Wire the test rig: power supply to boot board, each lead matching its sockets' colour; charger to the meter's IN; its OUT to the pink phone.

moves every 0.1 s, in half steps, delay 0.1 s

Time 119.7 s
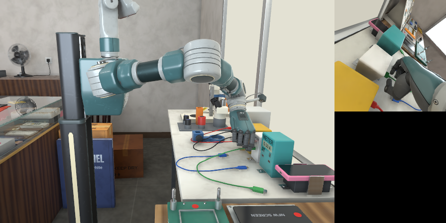C513 R567581449499600502508502400005t518532607i518562607m506544574r490540566l478539558e522503411

Ri500498500
hold
R496498502l500500501
hold
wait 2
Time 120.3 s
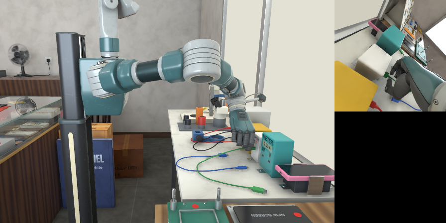C513 R567581449499600502508502400004t517533607i518561608m506544574r490540566l478539560e521503411

R491480500t500494500i499506500e497486499
R486464493500502500500t500492501i499507500
R480460459498512495500
R481474421498524490500t500497500
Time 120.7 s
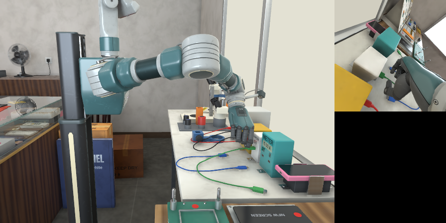C513 R565575446500600501505501400014t517526607i517567608m506544574r490540566l478539560e519499408

R484488398498530486500i500501500
R488500392496532486500t500500499
R488510394494532487500
R489516396494532487500
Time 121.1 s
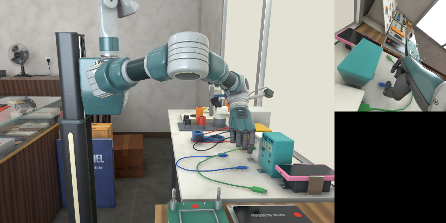C513 R563575424510600498483500402015t517526607i517568608m506544574r490540566l478539560e509501394

R489522396494532487500e461514456
R491528399494530487500
R492534423493522490500
R494542446496512495500
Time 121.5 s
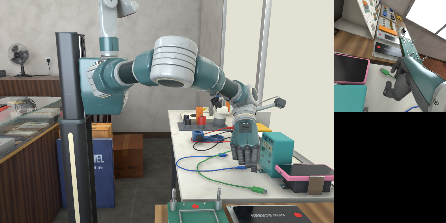C513 R561581403517598492463499407015t517526606i517568608m506544574r490540566l478539560e502504386

R498538470
R498528486499502498500
R498512495
R496504500
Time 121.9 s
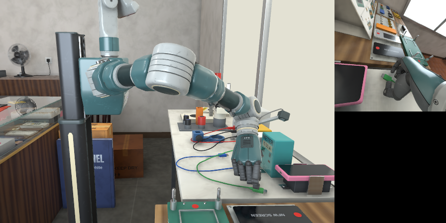C513 R561587399518598491461498408015t517526606i517568608m506544574r490540566l478539560e501507384

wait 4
R499498503
hold
R501498502
hold
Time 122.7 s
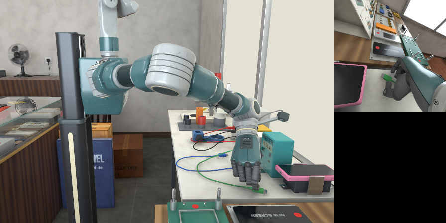C513 R561587399518598491461498408015t517526606i517568608m506544574r490540566l478539560e501507384

R499498503
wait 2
R496502502500502500500
R496506500
R496510500500502500500
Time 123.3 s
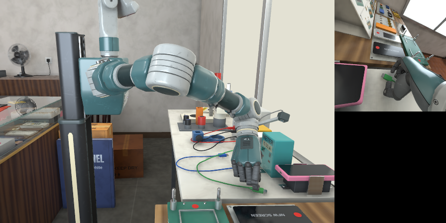C513 R561588399518598491460499408015t517526606i517568608m506544574r490540566l478539560e502508385

R497510499
R498508501
R498508501
R497510503
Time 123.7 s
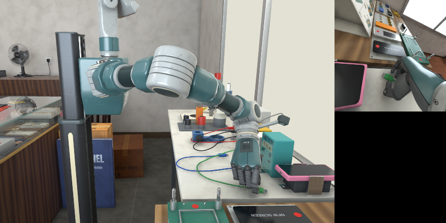C513 R561590399518598491460499409015t517526606i517568608m506544574r490540566l478539560e502508385

R497510503
R498510501
R498508501
R498498501
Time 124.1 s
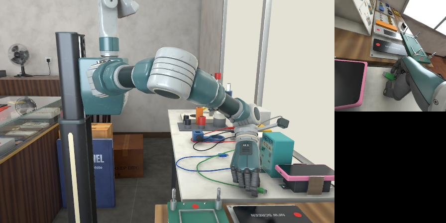C513 R561592399518598491460499409015t517526606i517568608m506544574r490540566l478539560e502509385

hold
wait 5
R498500501t500503500i500497500
Rt500505500i500495500
hold
